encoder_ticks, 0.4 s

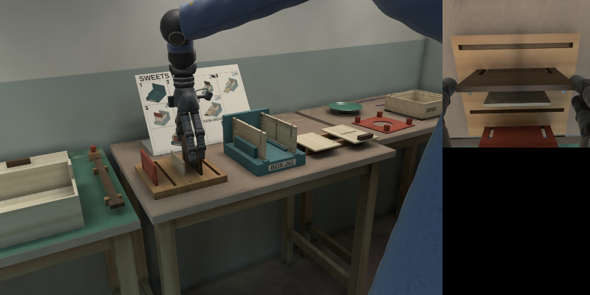R joints 116 4 -128 69 -65 38 -21, 934 14 95, -1 1 -100, -100 9 1, 152, tips 0 -91 175, 15 81 178, -15 91 178. Torso joints 543. Base. Camera -26 364 467, 84 -40 -35, -44 -89 -4
3372,2095,586,2828,1310,2478,1808,152,0,-91,175,15,81,178,-15,91,178,543,0,0,2048

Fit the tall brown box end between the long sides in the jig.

3374,2095,586,2827,1310,2479,1807,135,0,-84,176,15,62,181,-15,90,178,543,0,0,2048
